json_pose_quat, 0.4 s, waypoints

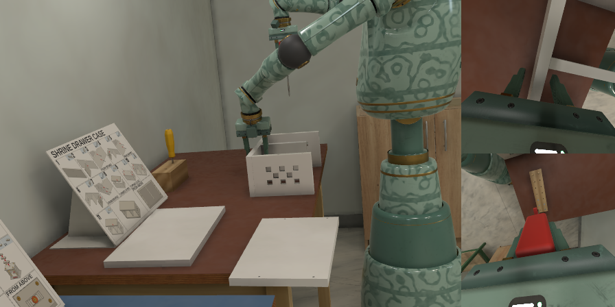R 411 -392 1193, 0 0 -100, 100 0 0, 42. L 483 31 909, 0 -25 -97, -100 1 -1, 50. Base. Camera 147 1802 1297, 23 -95 -21, -97 -21 -11
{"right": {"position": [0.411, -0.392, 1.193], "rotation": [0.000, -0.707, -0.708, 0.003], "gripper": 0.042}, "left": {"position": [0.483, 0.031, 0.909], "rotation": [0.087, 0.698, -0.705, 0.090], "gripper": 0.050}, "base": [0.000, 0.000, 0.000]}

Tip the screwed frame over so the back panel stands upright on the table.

{"right": {"position": [0.411, -0.391, 1.194], "gripper": 0.032}, "left": {"position": [0.483, 0.034, 0.917], "rotation": [0.086, 0.698, -0.705, 0.090]}}
